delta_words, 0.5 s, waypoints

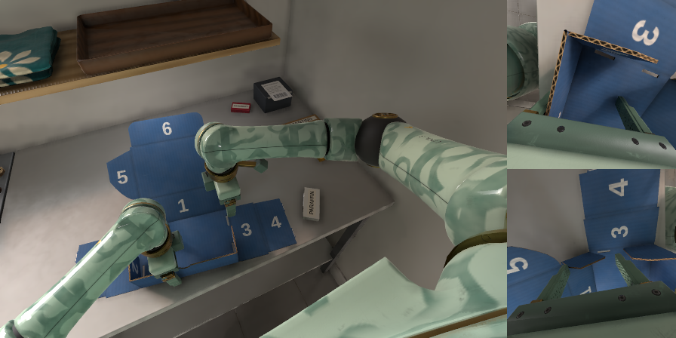R -71 537 340, -3 100 8, 33 9 -94, 84. L -200 609 201, -1 100 2, -38 -3 92, 93. Base. Camera 623, 0 78 63, 100 0 0

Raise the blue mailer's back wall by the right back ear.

R right 13 down 2 near 45 tipnear 6 tipright 2 open 11 L down 8 near 1 tipnear 2 tipright 1 open 1
